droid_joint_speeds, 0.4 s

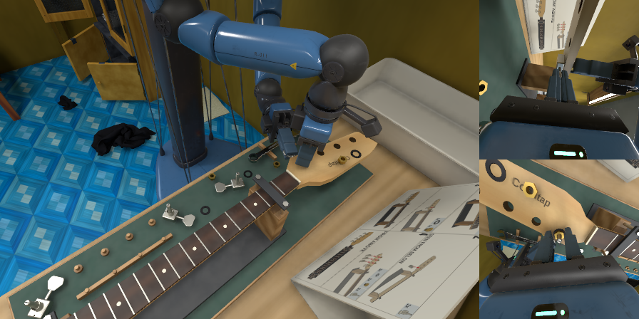R joints -16 18 83 0 -101 167, 529 -88 163, 0 0 -100, 48 -88 0, 24. L joints -39 -1 57 13 34 -101, 486 -76 124, 85 -52 0, 0 0 100, 4. Torso joints 830. Base. Camera 697 -456 605, -44 44 -78, 66 75 6

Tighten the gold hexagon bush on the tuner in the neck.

[0.01, 0.01, -0.02, 0.01, 0.00, -0.29, 0.73, 0.00, 0.00, 0.00, 0.00, 0.00, 0.00, 1.00, 0.000, 0.000, 0.000, 0.000]
